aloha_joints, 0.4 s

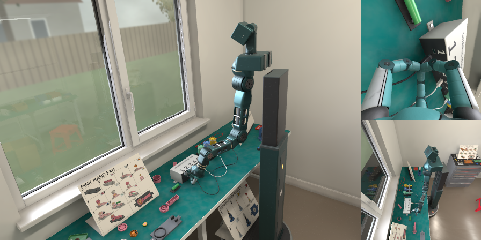R joints -64 1 88 -6 -62 117, 332 282 808, 62 -20 -75, 31 -82 48, 1, tips 0 -10 137, 5 3 135, -8 5 137. Torso joints 764. Base. Camera -493 1473 1803, 55 -75 -37, -83 -55 -10
[-1.124, 0.016, 1.531, -0.103, -1.078, 2.048, 0.00, 0.000, -0.010, 0.137, 0.005, 0.003, 0.135, -0.008, 0.005, 0.137, 0.764, 0.000, 0.000, 0.000]

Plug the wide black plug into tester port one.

[-1.126, 0.017, 1.526, -0.113, -1.070, 2.052, 0.00, 0.000, -0.002, 0.131, -0.004, -0.002, 0.128, 0.003, -0.002, 0.128, 0.764, 0.000, 0.000, 0.000]
